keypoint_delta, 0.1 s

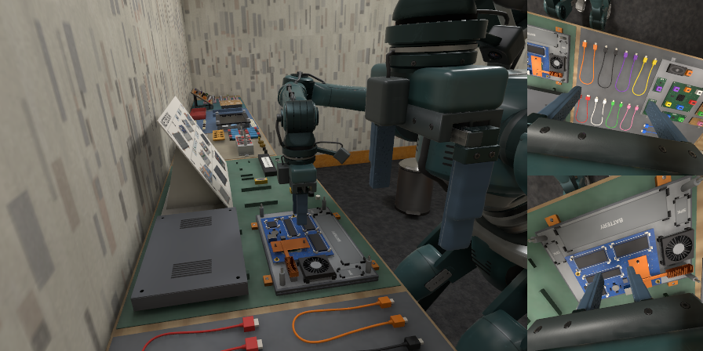R 60 337 614, -1 100 -1, 7 -1 -100, 40. L 132 142 275, 0 100 0, 15 0 -99, 110. Base. Camera 407, -2 37 93, 100 5 0

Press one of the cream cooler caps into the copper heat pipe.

R517498551508500502494501501 L500500500 B500500500
